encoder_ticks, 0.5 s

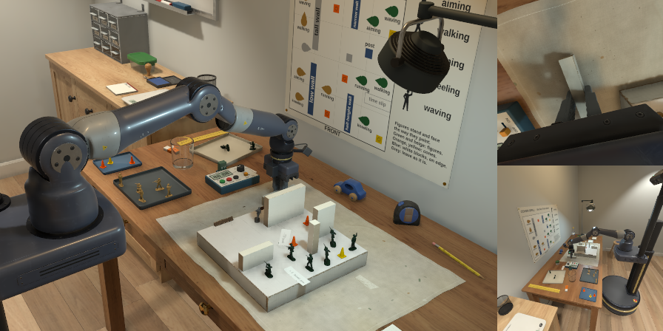R joints -4 91 21 0 68 4, 724 40 20, 0 -1 -100, 0 -100 1, 19. Torso joints 566. Base. Camera -243 -1059 861, 54 71 -45, 80 -60 2
2007,3079,2289,2043,2825,2092,19,566,0,0,2048

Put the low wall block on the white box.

2007,3034,2322,2043,2840,2091,15,566,0,0,2048
